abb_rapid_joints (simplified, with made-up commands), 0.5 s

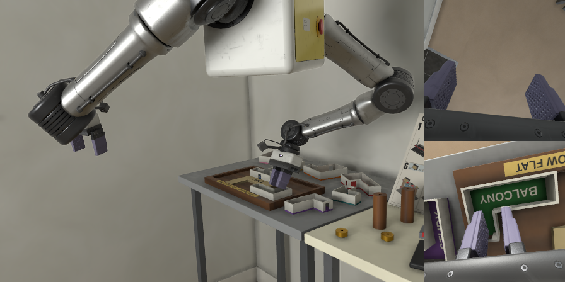R joints -54 15 19 120 -126 62 -79, 99 -333 58, 24 39 -89, 85 -52 0, 22. L joints 54 11 -61 77 56 -91 134, 561 0 233, 0 -16 -99, -98 18 -3, 94. Torso joints 686. Base. Camera -282 861 462, 45 -87 -20, -89 -44 -6
T_ROB_R: MoveAbsJ [-53.9,14.9,19.1,119.6,-125.5,62.2,-79.3], v10, fine, tool0;
T_ROB_R: g_MoveTo 21.6;
T_ROB_L: MoveAbsJ [53.7,10.6,-61.5,76.5,55.8,-90.9,133.6], v10, fine, tool0;
T_ROB_L: g_MoveTo 94.0;
Set_torso [686.5];
Set_base [0.0,0.0,0.0];

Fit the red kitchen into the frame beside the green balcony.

T_ROB_R: MoveAbsJ [-59.3,4.3,33.0,125.3,-123.7,63.7,-71.3], v150, fine, tool0;
T_ROB_L: MoveAbsJ [53.8,10.6,-61.5,76.4,55.8,-90.9,133.5], v10, fine, tool0;
Set_base [0.0,-0.2,0.0];
